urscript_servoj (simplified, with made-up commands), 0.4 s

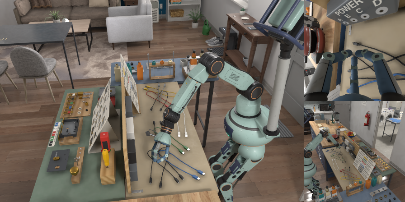R joints -17 41 98 -78 -28 -133, 595 315 947, 43 64 -64, -36 -54 -77, 9, tips 0 -15 145, 10 5 144, -10 5 144. Torso joints 293. Base. Camera 706 1237 1965, -9 -82 -57, -99 12 -2
servoj([-0.2961, 0.7086, 1.7039, -1.3545, -0.4945, -2.3283])
rq_move(238)
set_thumb([0.000, -0.015, 0.145])
set_index([0.010, 0.005, 0.144])
set_middle([-0.010, 0.005, 0.144])
set_torso([0.293])
set_base([0.000, 0.000, 0.0000])

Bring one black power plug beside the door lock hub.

servoj([-0.2992, 0.8469, 1.5719, -1.3771, -0.5660, -2.3601])
rq_move(221)
set_thumb([0.000, -0.018, 0.146])
set_index([0.015, 0.009, 0.146])
set_middle([-0.015, 0.009, 0.146])
set_base([0.000, 0.000, -0.0001])
